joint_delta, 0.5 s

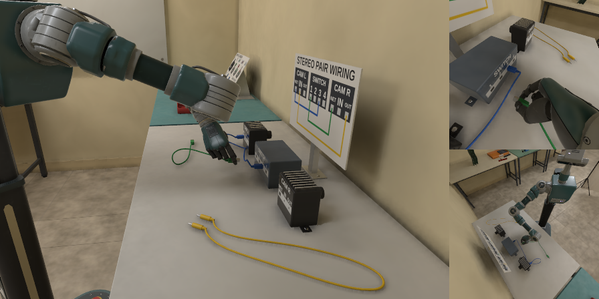R joints 59 44 -84 98 -134 108 14, 504 -265 41, 43 -15 -89, -62 -77 -17, 0, tips 28 47 120, 23 70 127, 5 40 64, -10 38 59, -21 38 54. Torso joints 738. Base. Camera -256 -862 463, 72 59 -37, 64 -77 0

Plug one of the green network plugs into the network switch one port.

R615357289346654578497500t500502499i500496499m500500500r499500501l501500501 B500500500
